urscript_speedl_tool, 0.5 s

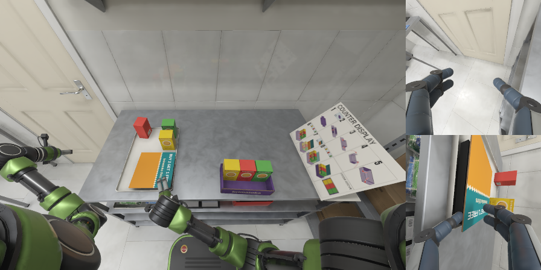R -181 689 261, -33 50 80, -19 -87 46, 35, tips 0 -26 145, 12 26 147, -12 25 147. L -713 610 393, -51 69 52, 86 38 33, 72, tips 0 45 145, 12 -44 147, -12 -44 147. Base. Head 0 50. Camera 1590, 0 77 64, 100 0 0

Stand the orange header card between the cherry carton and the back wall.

speedl(in_tool([-0.008, 0.015, 0.018, 0.00, 0.00, 0.00]), a=5) # right
rq_move(183) # right
set_thumb([0.000, 0.000, 0.000]) # right
set_index([0.000, 0.000, 0.000]) # right
set_middle([0.000, 0.000, 0.000]) # right
speedl(in_tool([0.000, 0.000, 0.000, 0.00, 0.00, 0.00]), a=5) # left
rq_move(108) # left
set_thumb([0.000, 0.000, 0.000]) # left
set_index([0.000, 0.000, 0.000]) # left
set_middle([0.000, 0.000, 0.000]) # left
set_base([0.000, 0.000, 0.000])
set_head([0.00, 0.00])
